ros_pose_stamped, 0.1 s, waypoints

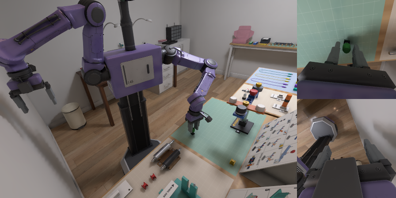R 204 -487 397, 0 0 -100, 0 -100 0, 94. L 403 193 47, 0 0 -100, -5 -100 0, 36. Base. Camera 850 -295 682, -77 36 -53, 48 87 -10
right_pose: {position: {x: 0.2045, y: -0.4870, z: 0.3972}, orientation: {x: 1.000, y: 0.000, z: 0.000, w: 0.000}}
right_gripper: {position: 0.0940}
left_pose: {position: {x: 0.4027, y: 0.1935, z: 0.0475}, orientation: {x: -1.000, y: 0.023, z: 0.002, w: 0.000}}
left_gripper: {position: 0.0357}
base: {forward: 0.0000, left: 0.0000, turn_left: 0.000}

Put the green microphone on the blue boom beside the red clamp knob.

right_pose: {position: {x: 0.2041, y: -0.4863, z: 0.3981}, orientation: {x: 1.000, y: 0.000, z: 0.000, w: 0.000}}
left_pose: {position: {x: 0.4013, y: 0.1941, z: 0.0396}, orientation: {x: -1.000, y: 0.023, z: 0.001, w: -0.001}}
